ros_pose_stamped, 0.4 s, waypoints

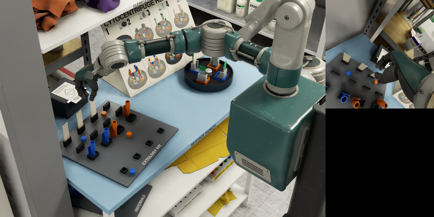R 676 96 142, 3 1 -100, 98 19 4, 12, tips 15 34 124, 23 60 125, 6 60 125, -10 40 66, -21 39 60. Base. Camera -343 834 1113, 52 -56 -64, -74 -68 0
pose: {position: {x: 0.6755, y: 0.0957, z: 0.1422}, orientation: {x: 0.636, y: 0.772, z: 0.016, w: 0.009}}
gripper: {position: 0.0116}
thumb: {thumb_x: 0.0151, thumb_y: 0.0336, thumb_z: 0.1244}
index: {index_x: 0.0234, index_y: 0.0603, index_z: 0.1253}
middle: {middle_x: 0.0062, middle_y: 0.0602, middle_z: 0.1250}
ring: {ring_x: -0.0099, ring_y: 0.0404, ring_z: 0.0656}
little: {little_x: -0.0215, little_y: 0.0388, little_z: 0.0597}
base: {forward: 0.0000, left: 0.0000, turn_left: 0.000}

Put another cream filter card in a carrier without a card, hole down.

pose: {position: {x: 0.6802, y: 0.1429, z: 0.1261}, orientation: {x: 0.636, y: 0.771, z: 0.018, w: 0.004}}
gripper: {position: 0.0118}
thumb: {thumb_x: 0.0152, thumb_y: 0.0341, thumb_z: 0.1244}
ring: {ring_x: -0.0099, ring_y: 0.0403, ring_z: 0.0653}
little: {little_x: -0.0212, little_y: 0.0388, little_z: 0.0598}
base: {forward: 0.0000, left: -0.0001, turn_left: 0.000}
